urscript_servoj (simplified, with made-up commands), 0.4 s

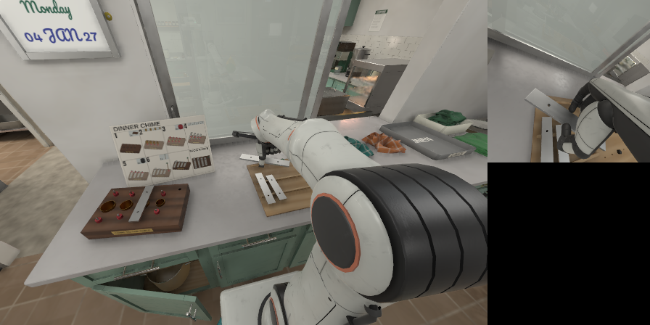R joints 5 -4 114 -37 43 29, 602 -88 1069, 1 -3 -100, 87 -48 2, 17, tips 25 39 155, 24 92 156, 9 64 89, -15 61 79, -31 60 72. Torso joints 486. Base. Camera 25 138 1563, 75 -17 -64, -21 -98 0
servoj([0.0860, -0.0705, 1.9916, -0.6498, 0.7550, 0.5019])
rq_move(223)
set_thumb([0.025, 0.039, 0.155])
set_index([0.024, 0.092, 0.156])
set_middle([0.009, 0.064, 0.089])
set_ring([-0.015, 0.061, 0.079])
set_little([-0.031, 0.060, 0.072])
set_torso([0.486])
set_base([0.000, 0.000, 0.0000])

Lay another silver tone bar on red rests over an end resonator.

servoj([-0.0456, -0.1201, 2.0380, -0.4575, 0.6898, 0.2484])
rq_move(252)
set_thumb([0.027, 0.063, 0.145])
set_index([0.028, 0.070, 0.145])
set_middle([0.009, 0.063, 0.089])
set_ring([-0.015, 0.062, 0.079])
set_little([-0.030, 0.059, 0.073])
